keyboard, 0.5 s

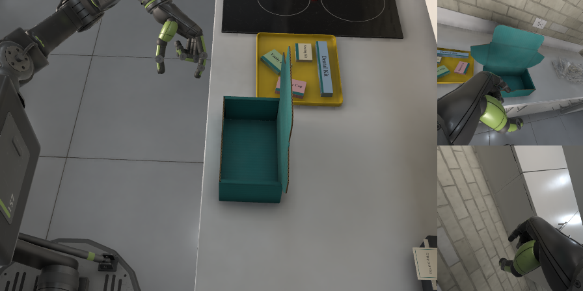R 115 693 113, 92 19 -36, 33 -85 41, 24, tips 15 20 124, 15 74 126, 6 43 74, -10 40 66, -21 39 60. L -76 822 786, -11 60 -79, -98 -18 0, 40, tips 15 -9 125, 15 -84 125, 6 -44 74, -10 -40 66, -21 -39 60. Base. Camera 1023, 0 81 59, 100 0 0

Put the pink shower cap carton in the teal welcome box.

R> a13 f86 w19 i41 q11 j24 L> d6 f31 w14 q3 j6
